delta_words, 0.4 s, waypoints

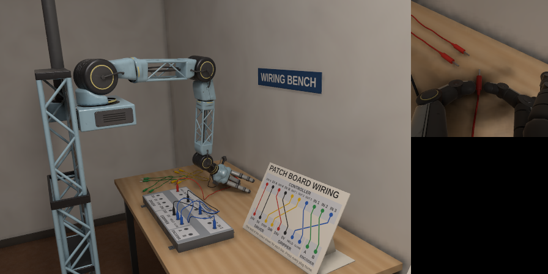R 119 755 1915, 58 68 45, 70 -15 -70, 14, tips 0 -20 157, 30 124 157, 0 18 160, -30 123 159. Base. Camera 765, -1 24 97, 100 5 0

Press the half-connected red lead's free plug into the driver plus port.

R right 1 down 3 tipaway 0 close 14t500512495i500493506m500481490r500492506 B500500500
